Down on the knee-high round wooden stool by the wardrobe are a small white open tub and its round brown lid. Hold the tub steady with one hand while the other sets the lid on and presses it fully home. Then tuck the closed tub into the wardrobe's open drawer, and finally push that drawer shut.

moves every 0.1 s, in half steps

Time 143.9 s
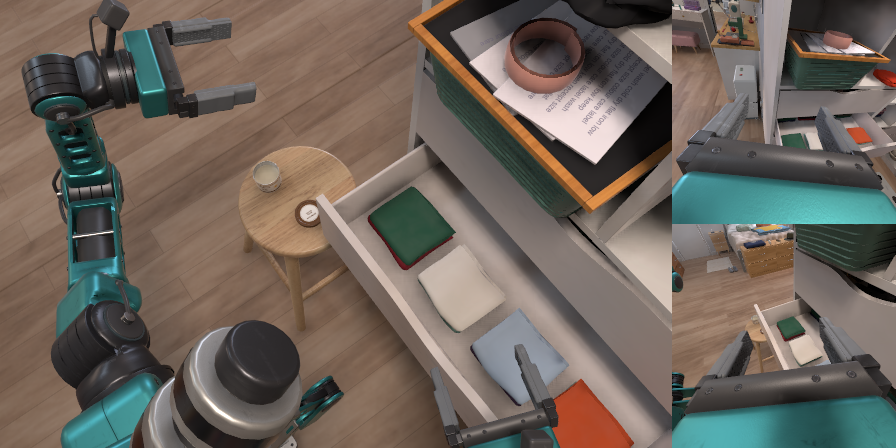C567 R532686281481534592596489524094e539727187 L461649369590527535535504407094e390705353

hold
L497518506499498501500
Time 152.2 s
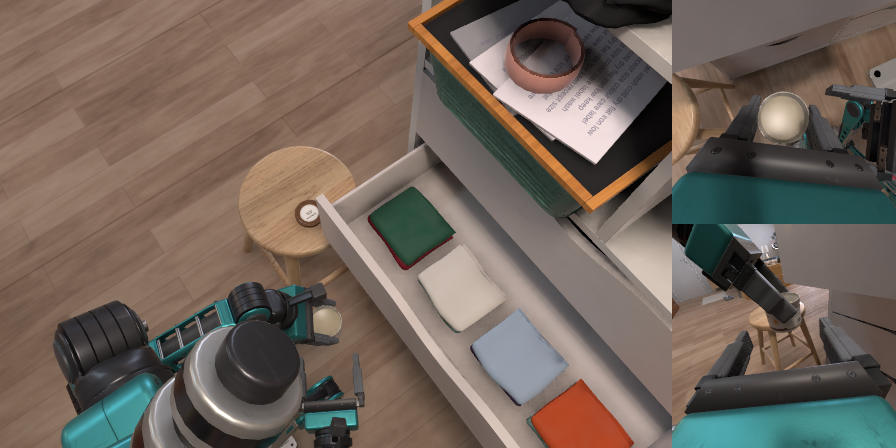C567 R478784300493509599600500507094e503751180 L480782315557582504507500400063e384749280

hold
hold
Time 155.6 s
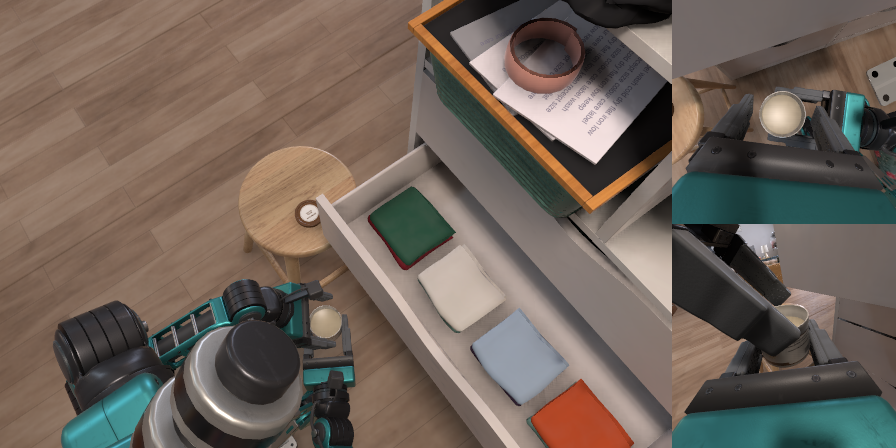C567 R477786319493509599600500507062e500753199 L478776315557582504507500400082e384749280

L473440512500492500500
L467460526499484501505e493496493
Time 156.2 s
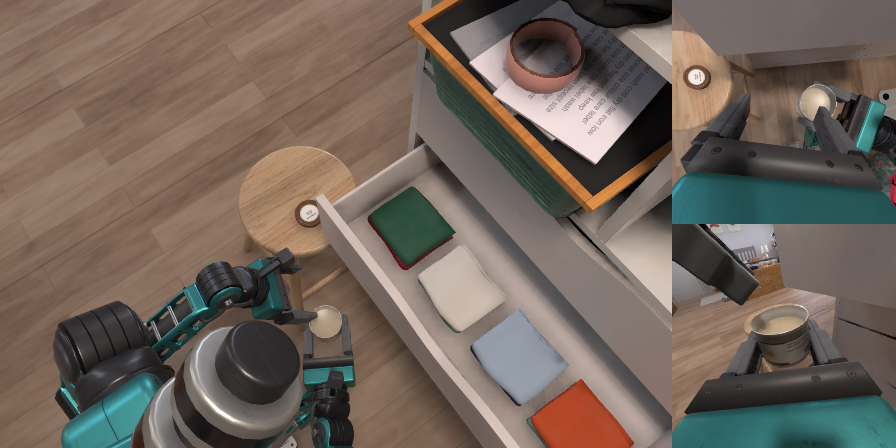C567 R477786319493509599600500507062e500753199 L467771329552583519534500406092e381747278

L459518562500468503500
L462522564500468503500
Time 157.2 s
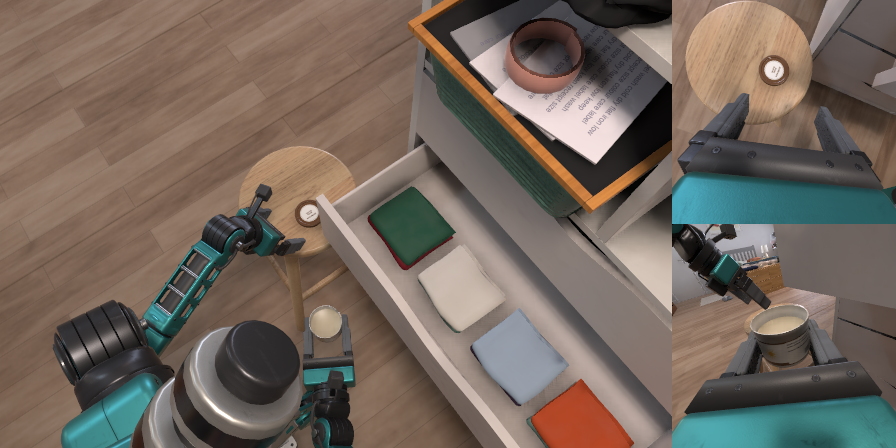C567 R477786319493509599600500507062e500753199 L454792371536585540574500433093e392752287

L529554573500488500500
L534550564500492500500
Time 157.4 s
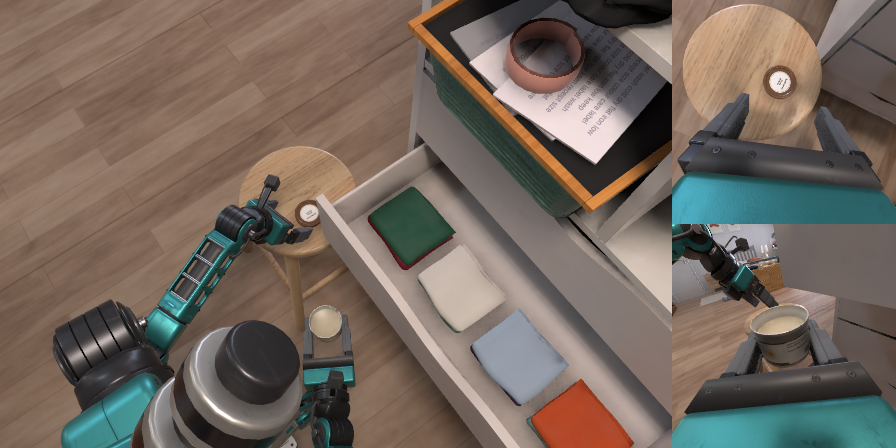C567 R477786319493509599600500507062e500753199 L457799379535585541577499436093e398753293

L532544556501494501500
L523530539503496500500
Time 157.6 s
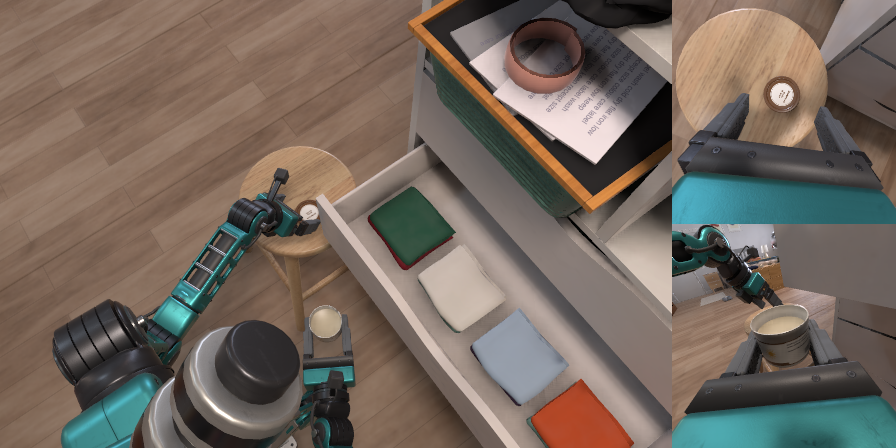C567 R477786319493509599600500507062e500753199 L460803385533585542578500438093e403754298

L512512516
hold
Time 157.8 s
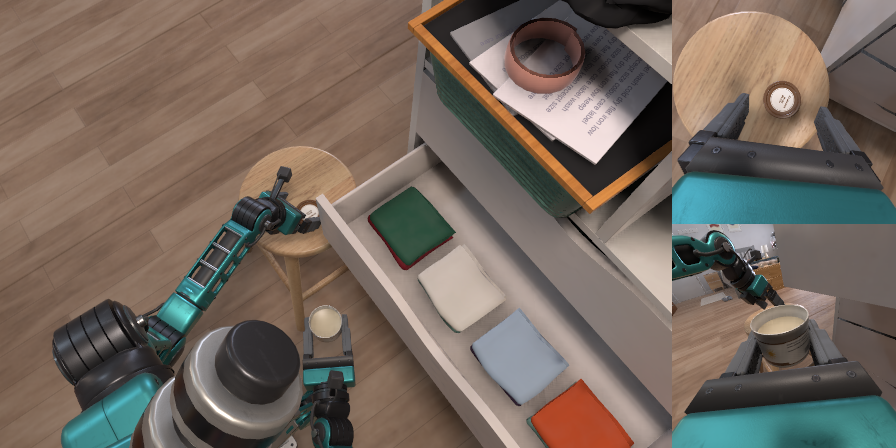C567 R477786319493509599600500507062e500753199 L461804386533584542579500438093e405754300

L501500499500500500500
hold
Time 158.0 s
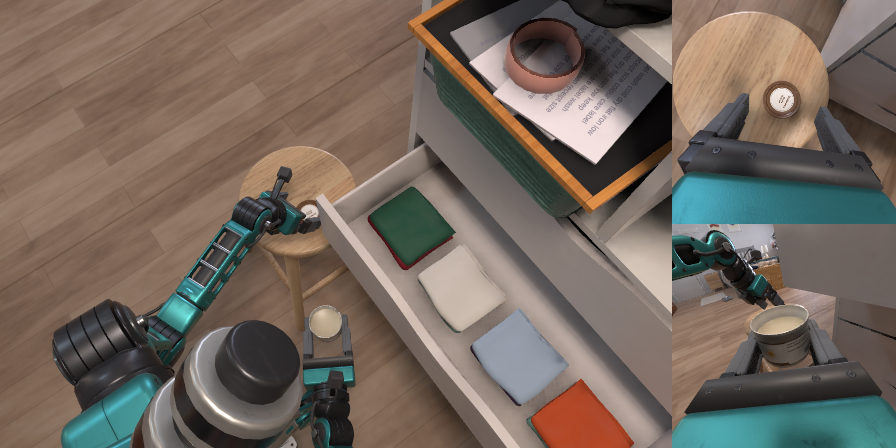C567 R477786319493509599600500507062e500753199 L461804386533584542579500438093e405754300

L506510506
L515530519
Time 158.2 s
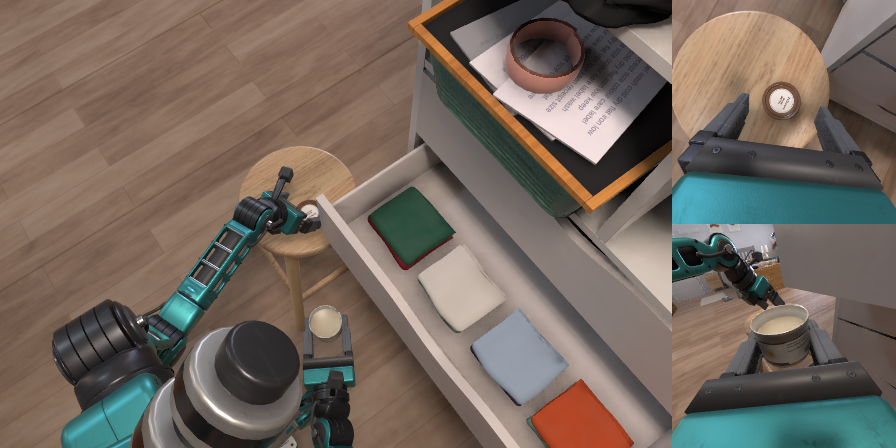C567 R477786319493509599600500507062e500753199 L462806387533584542579500438093e405754300

L519544526
L517546523
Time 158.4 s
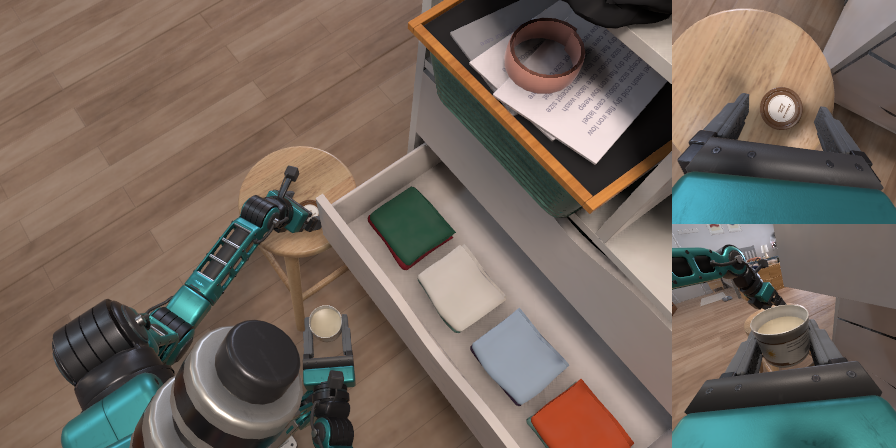C567 R477786319493509599600500507062e500753199 L464811390533584542579500438093e408753304

L512538516
L510528510
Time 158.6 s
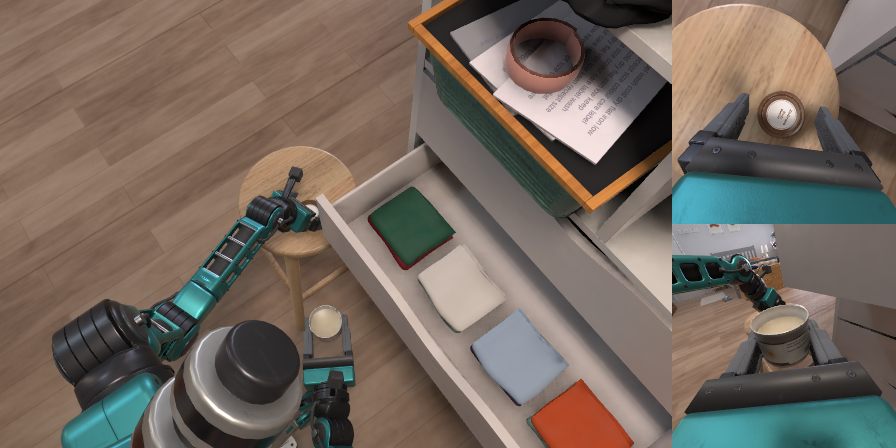C567 R477786319493509599600500507062e500753199 L466815391533584542578500438093e411753306

L506516506
L500506503
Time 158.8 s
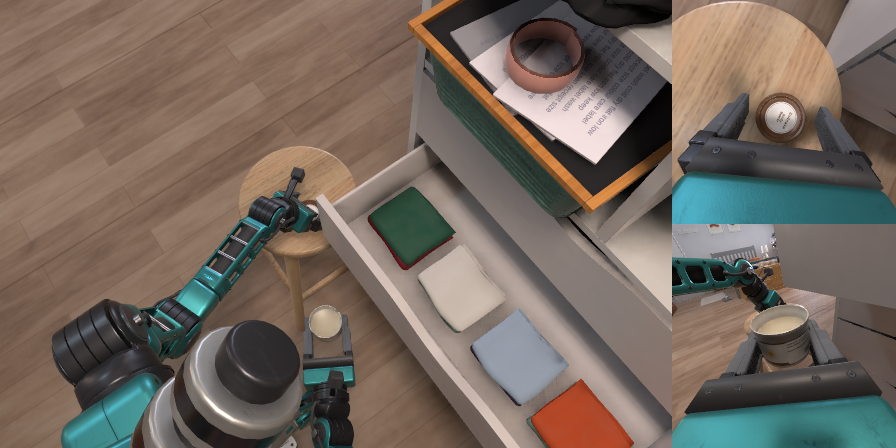C567 R477786319493509599600500507062e500753199 L466816392533584542578500438093e412752307

hold
hold
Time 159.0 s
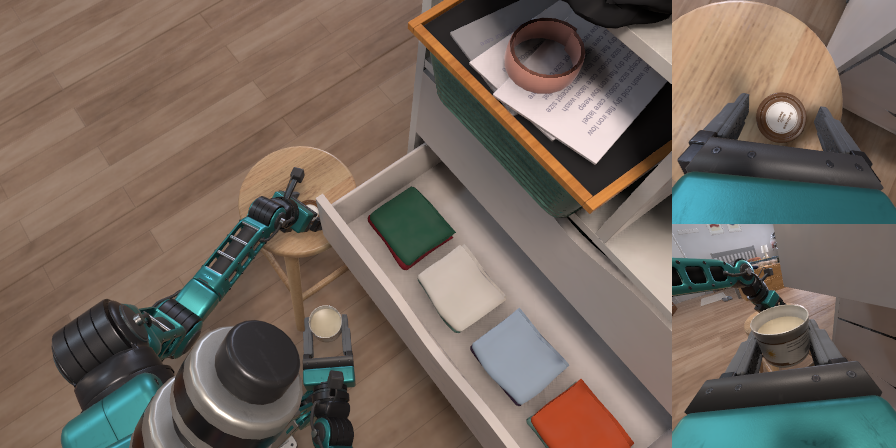C567 R477786319493509599600500507062e500753199 L466817392533584542579500438093e412752307

L500500500500500500460
L500500500500500500460
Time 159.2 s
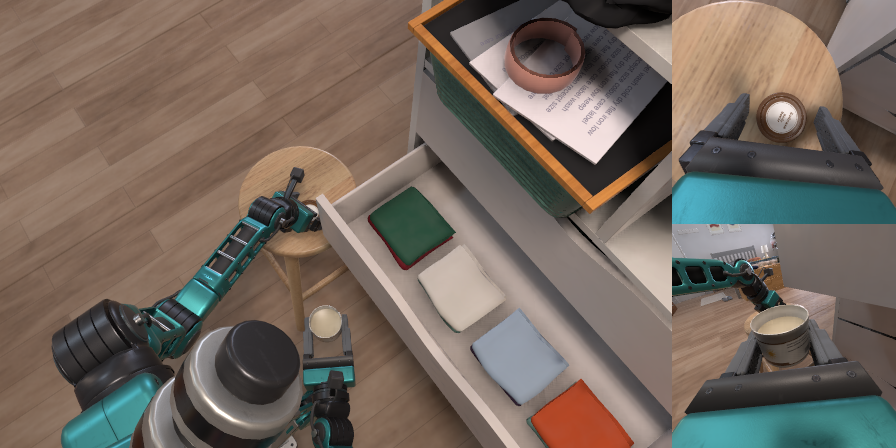C567 R477786319493509599600500507062e500753199 L466817392533584542579500438087e412752307

L500500500500500500460
L500500500500500500460
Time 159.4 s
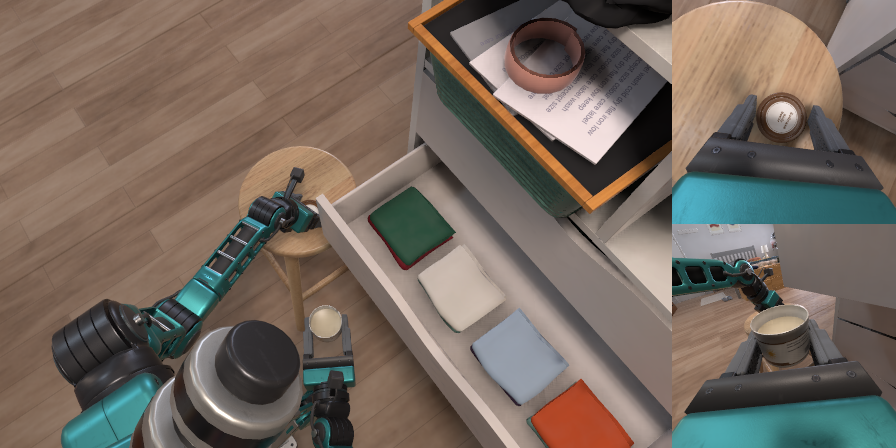C567 R477786319493509599600500507062e500753199 L466817392533584542579500438071e412752307

L500500500500500500460
L500500500500500500490
L500500500500500500490
L500500500500500500490
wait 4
